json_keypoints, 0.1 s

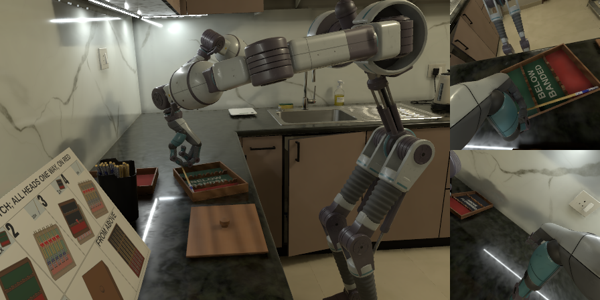R 676 -332 1066, 0 0 -100, 100 0 0, 119, tips 21 -14 152, 30 130 154, 6 130 155. L 761 76 864, 37 24 -90, 88 22 43, 0, tips 24 -50 133, 27 -67 136, 9 -55 81. Base. Camera 814 1361 1284, -16 -95 -28, -98 18 -4
{"right": {"points": [676.5, -331.6, 1186.4, 606.9, -331.8, 1066.4, 745.9, -331.7, 1066.4], "thumb": [21.3, -13.6, 151.9], "index": [30.0, 129.6, 153.6], "middle": [5.7, 130.3, 154.5]}, "left": {"points": [716.0, 47.0, 971.7, 769.6, 78.2, 868.4, 752.1, 73.7, 859.9], "thumb": [24.5, -49.9, 132.6], "index": [27.5, -67.0, 135.8], "middle": [8.7, -54.7, 81.0]}, "base": [0.0, 0.0, 0.000]}

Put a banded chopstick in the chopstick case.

{"right": {"points": [676.4, -331.4, 1186.5, 606.8, -331.6, 1066.5, 745.8, -331.5, 1066.5]}, "left": {"points": [715.9, 45.3, 967.5, 769.2, 78.0, 864.6, 751.7, 73.3, 856.0], "thumb": [25.1, -52.4, 131.3], "index": [27.7, -65.1, 134.1], "middle": [8.7, -54.2, 81.6]}, "base": [0.0, 0.2, 0.000]}
